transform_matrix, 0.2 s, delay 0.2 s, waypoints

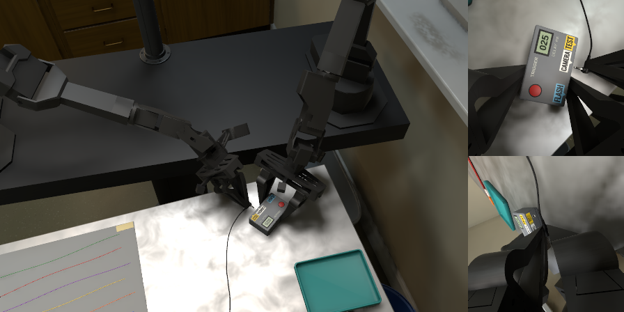R 336 157 22, 56 51 -65, -51 -40 -76, 6. L 361 214 13, 34 -40 -85, -76 -65 0, 49. Camera 808 79 861, -58 7 -81, 17 98 -3
right matrix: 0.648 -0.514 0.562 0.336 -0.760 -0.399 0.512 0.157 -0.039 -0.759 -0.650 0.022; gripper: 0.006
left matrix: 0.560 -0.756 0.340 0.361 -0.643 -0.655 -0.397 0.214 0.523 0.004 -0.852 0.013; gripper: 0.049

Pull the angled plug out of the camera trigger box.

right matrix: 0.654 -0.512 0.558 0.337 -0.756 -0.401 0.518 0.154 -0.041 -0.760 -0.649 0.016; gripper: 0.001
left matrix: 0.560 -0.754 0.343 0.361 -0.640 -0.657 -0.400 0.214 0.527 0.004 -0.850 0.014; gripper: 0.044
